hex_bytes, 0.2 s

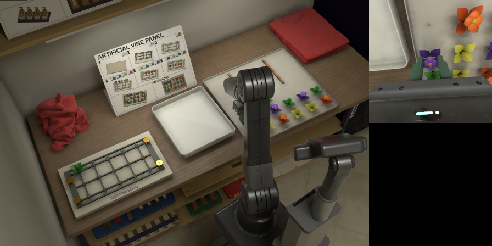R 191 1462 1151, 0 100 0, 89 0 45, 29. Base. Camera 1520, -4 79 61, 100 5 0

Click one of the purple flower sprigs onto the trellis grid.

82D6EF6DA800800800D26800800800
